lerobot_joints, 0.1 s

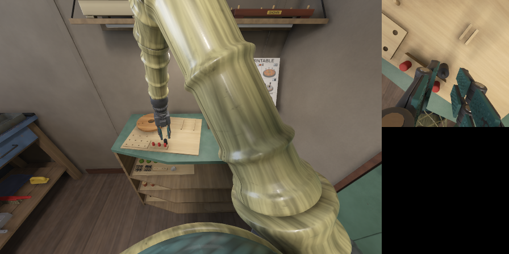R joints 143 -10 -2 109 16 -35 4, 712 -170 87, 0 0 -100, -23 -97 0, 31. Torso joints 633. Camera 126 -40 613, 69 -36 -63, -46 -89 0
{"j1.pos": 143.1, "j2.pos": -9.7, "j3.pos": -2.0, "j4.pos": 108.6, "j5.pos": 15.9, "j6.pos": -35.3, "j7.pos": 4.4, "grip.pos": 27, "t1.pos": 633.3}

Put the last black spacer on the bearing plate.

{"j1.pos": 142.7, "j2.pos": -9.9, "j3.pos": -2.2, "j4.pos": 108.2, "j5.pos": 16.4, "j6.pos": -35.3, "j7.pos": 5.2, "grip.pos": 27, "t1.pos": 633.1}
